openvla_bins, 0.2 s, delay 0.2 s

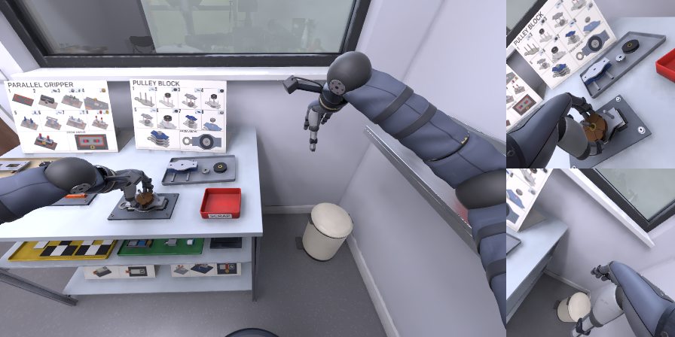R 172 -98 541, 0 75 66, 11 -66 74, 96, tips 15 -12 123, 21 106 124, 4 106 125, -13 107 122, -28 104 102. L -344 90 562, 0 75 66, 2 66 -75, 48, tips 15 -13 125, 24 -76 125, 6 -76 125, -10 -41 64, -21 -39 58. Base. Camera 488, 0 -75 -66

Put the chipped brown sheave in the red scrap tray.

128 128 128 128 128 128 255 128 128 128 128 128 128 128 128 128 128 128 128 128 128 128 129 118 118 128 128 128 86 128 128 128 128 128 128 128 128 128 128 128 128 128 128 128 128 128 128
